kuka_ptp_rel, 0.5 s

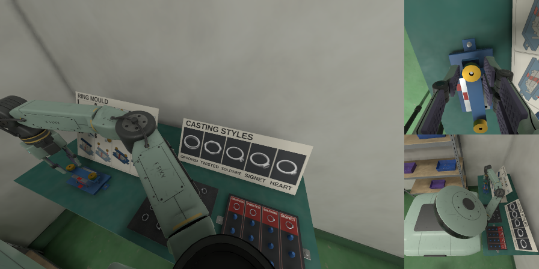R joints -47 101 -90 61 -80 95 27, 365 632 878, 0 0 -100, 99 -15 0, 34. Torso joints 598. Base. Head 20 42. Camera 235 29 1334, 70 25 -67, 34 -94 0

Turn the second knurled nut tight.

PTP_REL {A1 0.17, A2 -1.02, A3 1.82, A4 0.27, A5 -1.75, A6 0.86, A7 -59.22}
